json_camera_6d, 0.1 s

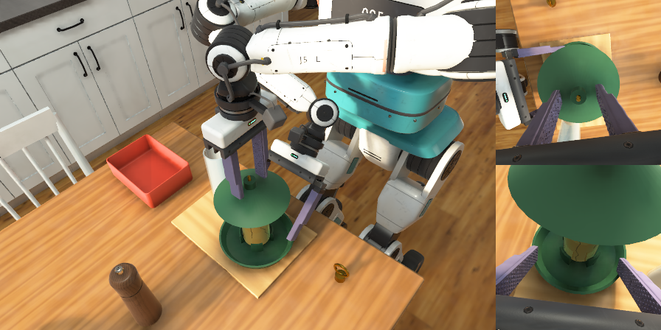R 46 119 801, -43 89 15, -72 -44 54, 128. L 3 30 674, 9 70 70, -68 56 -47, 56. Base. Camera 1450, -9 -70 -70
{"right": {"position": [0.046, 0.119, 0.801], "rotation": [-0.548, -0.127, -0.827, -0.715, -0.441, 0.542], "gripper": 0.128}, "left": {"position": [0.003, 0.030, 0.674], "rotation": [0.729, 0.433, -0.531, -0.679, 0.562, -0.473], "gripper": 0.056}, "base": [0.000, 0.000, 0.000]}

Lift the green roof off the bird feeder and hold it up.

{"right": {"position": [0.047, 0.123, 0.808], "rotation": [-0.552, -0.107, -0.827, -0.717, -0.444, 0.537], "gripper": 0.128}, "left": {"position": [0.002, 0.030, 0.673], "rotation": [0.729, 0.433, -0.531, -0.678, 0.563, -0.472], "gripper": 0.016}, "base": [0.000, 0.000, 0.000]}
